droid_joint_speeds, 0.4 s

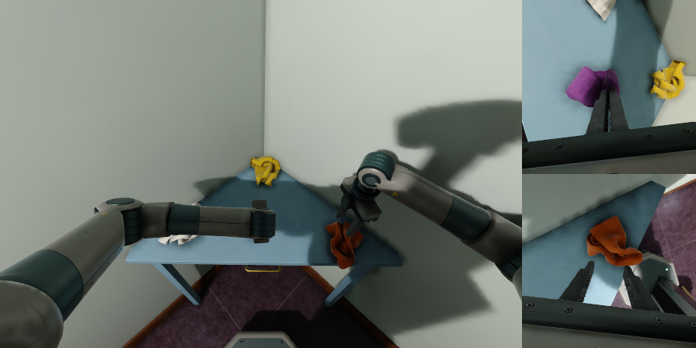R joints 39 47 -52 118 -121 100 -46, 491 -276 943, 0 0 -100, -98 -21 0, 58. L joints 51 17 -94 105 -163 90 7, 558 8 862, 54 5 -84, 84 6 55, 5. Torso joints 874. Base. Head 0 49. Camera 134 -2 1597, 66 0 -75, 0 -100 0

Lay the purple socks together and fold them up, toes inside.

[0.00, 0.00, 0.00, 0.00, -0.01, 0.00, 0.00, 0.55, 0.35, -0.11, -0.62, 0.01, 0.06, -0.09, 0.59, 1.00, 0.003, 0.000, 0.000, 0.000, 0.00, 0.00]
